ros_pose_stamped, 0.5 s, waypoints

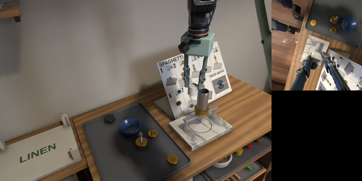R 468 -156 285, 1 0 -100, 83 55 1, 35. Base. Camera 1 288 679, 76 -33 -55, -46 -88 -10
pose: {position: {x: 0.4682, y: -0.1561, z: 0.2846}, orientation: {x: 0.473, y: 0.881, z: 0.001, w: 0.006}}
gripper: {position: 0.0355}
base: {forward: 0.0000, left: 0.0000, turn_left: 0.000}

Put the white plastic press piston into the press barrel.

pose: {position: {x: 0.4718, y: -0.2188, z: 0.2910}, orientation: {x: 0.441, y: 0.898, z: -0.002, w: 0.005}}
gripper: {position: 0.0298}
base: {forward: 0.0000, left: 0.0001, turn_left: 0.001}
